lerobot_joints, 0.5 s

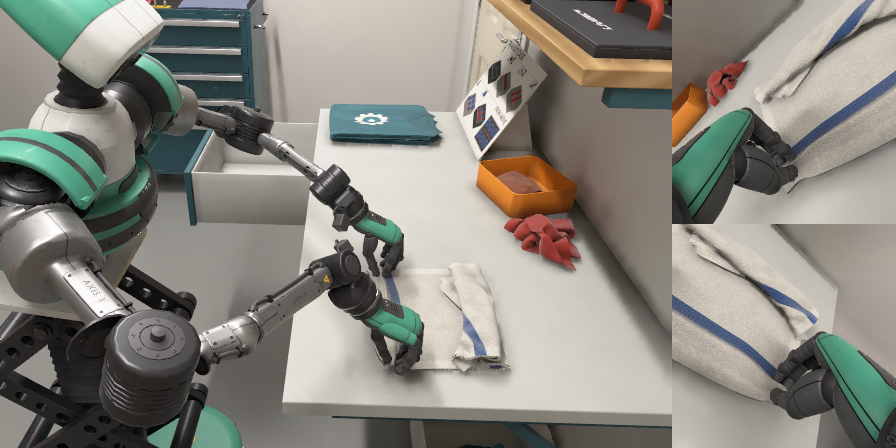R joints 79 47 -87 105 39 -62 67, 562 -128 817, 2 1 -100, 100 6 2, 4, tips 15 33 124, 21 54 125, 4 50 126, -12 48 122, -28 49 109. L joints 62 43 -69 107 28 -73 65, 554 124 818, 5 0 -100, -100 -3 -5, 3, tips 15 -32 125, 21 -50 125, 4 -51 126, -13 -47 122, -27 -49 109. Torso joints 220. Base. Camera 461 -874 1520, -1 86 -51, 100 2 2
{"right_j1.pos": 78.7, "right_j2.pos": 46.8, "right_j3.pos": -87.1, "right_j4.pos": 104.7, "right_j5.pos": 39.0, "right_j6.pos": -62.4, "right_j7.pos": 66.5, "right_grip.pos": 4, "right_thumb_x.pos": 15.4, "right_thumb_y.pos": 33.2, "right_thumb_z.pos": 124.4, "right_index_x.pos": 21.1, "right_index_y.pos": 53.9, "right_index_z.pos": 125.1, "right_middle_x.pos": 4.1, "right_middle_y.pos": 49.6, "right_middle_z.pos": 125.6, "right_ring_x.pos": -12.4, "right_ring_y.pos": 47.5, "right_ring_z.pos": 122.0, "right_little_x.pos": -27.8, "right_little_y.pos": 49.4, "right_little_z.pos": 109.2, "left_j1.pos": 62.2, "left_j2.pos": 43.3, "left_j3.pos": -68.9, "left_j4.pos": 107.3, "left_j5.pos": 28.3, "left_j6.pos": -73.4, "left_j7.pos": 64.8, "left_grip.pos": 3, "left_thumb_x.pos": 14.7, "left_thumb_y.pos": -32.1, "left_thumb_z.pos": 125.0, "left_index_x.pos": 21.2, "left_index_y.pos": -49.8, "left_index_z.pos": 125.5, "left_middle_x.pos": 3.9, "left_middle_y.pos": -50.9, "left_middle_z.pos": 126.0, "left_ring_x.pos": -12.6, "left_ring_y.pos": -47.3, "left_ring_z.pos": 122.0, "left_little_x.pos": -27.3, "left_little_y.pos": -49.3, "left_little_z.pos": 109.3, "t1.pos": 220.0, "forward.pos": 0.0, "left.pos": 0.0, "turn_left.pos": 0.0}

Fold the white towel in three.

{"right_j1.pos": 85.3, "right_j2.pos": 49.3, "right_j3.pos": -84.6, "right_j4.pos": 106.6, "right_j5.pos": 51.5, "right_j6.pos": -63.2, "right_j7.pos": 53.6, "right_grip.pos": 0, "right_thumb_x.pos": 21.2, "right_thumb_y.pos": 76.5, "right_thumb_z.pos": 100.1, "right_index_x.pos": 19.2, "right_index_y.pos": 30.5, "right_index_z.pos": 113.1, "right_middle_x.pos": 5.2, "right_middle_y.pos": 37.7, "right_middle_z.pos": 118.3, "right_ring_x.pos": -12.4, "right_ring_y.pos": 46.8, "right_ring_z.pos": 121.1, "right_little_x.pos": -27.7, "right_little_y.pos": 49.2, "right_little_z.pos": 109.1, "left_j1.pos": 68.0, "left_j2.pos": 44.3, "left_j3.pos": -64.7, "left_j4.pos": 107.7, "left_j5.pos": 41.0, "left_j6.pos": -74.4, "left_j7.pos": 51.8, "left_grip.pos": 0, "left_thumb_x.pos": 21.8, "left_thumb_y.pos": -79.5, "left_thumb_z.pos": 98.9, "left_index_x.pos": 18.1, "left_index_y.pos": -24.7, "left_index_z.pos": 112.4, "left_middle_x.pos": 4.7, "left_middle_y.pos": -38.3, "left_middle_z.pos": 117.9, "left_ring_x.pos": -12.6, "left_ring_y.pos": -47.6, "left_ring_z.pos": 122.0, "left_little_x.pos": -27.5, "left_little_y.pos": -49.4, "left_little_z.pos": 109.2, "t1.pos": 220.6, "forward.pos": 0.1, "left.pos": 0.0, "turn_left.pos": 0.0}
